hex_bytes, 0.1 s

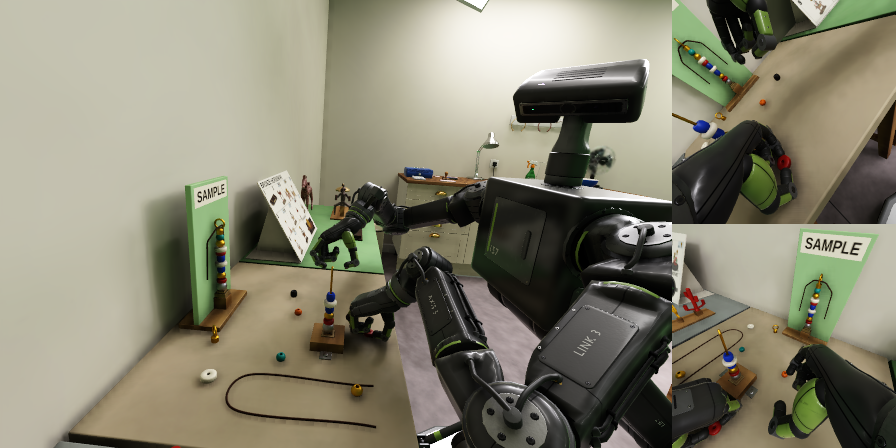R 18 298 676, 7 86 -50, -99 0 -14, 25, tips 16 19 107, 16 75 108, 6 44 74, -10 40 66, -22 39 60. L 95 409 581, 0 100 1, 90 1 -43, 8, tips 18 -30 106, 18 -62 107, 7 -44 70, -9 -40 62, -21 -39 56. Base. Camera 408, 2 26 96, 100 -6 0

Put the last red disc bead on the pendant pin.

800800800800800800BD38008008008008008008008008008008008008008008007AE82F768800800800FFF8008008008008008008008007ED8018017F1800800800800800800
